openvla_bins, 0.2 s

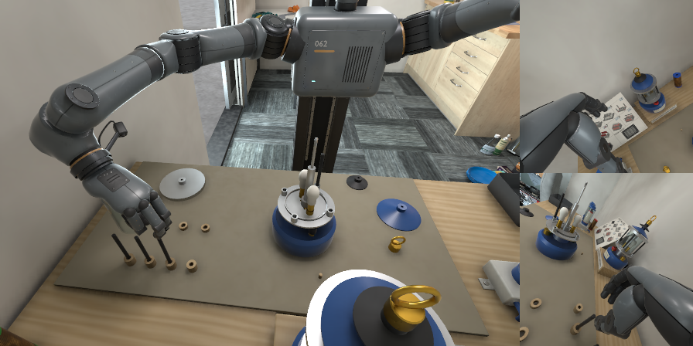R -210 99 497, 12 79 60, 84 25 -49, 31, tips 16 23 123, 26 70 125, 6 70 125, -13 40 67. L 324 -167 274, 2 75 67, 8 -67 74, 96, tips 17 13 122, 29 -106 123, 6 -107 125, -18 -107 121. Base. Camera 562, -2 -75 -66

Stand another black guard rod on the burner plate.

128 141 142 128 130 128 78 128 129 128 128 127 128 128 126 128 128 128 128 128 128 128 128 128 128 255 128 128 128 128 128 128 128 128 128 128 128 128 128 128 128
